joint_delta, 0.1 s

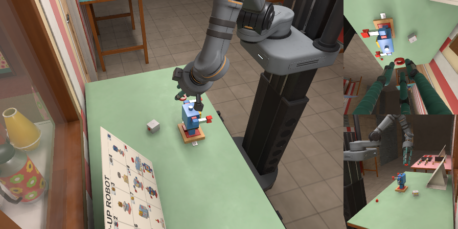R joints -28 -13 39 116 -56 64 108, 474 120 265, 8 -60 -80, 82 50 -29, 37. Torso joints 916. Base. Camera 696 818 881, -18 -69 -71, -96 27 -3

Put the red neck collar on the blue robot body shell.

R508491538557522434610491
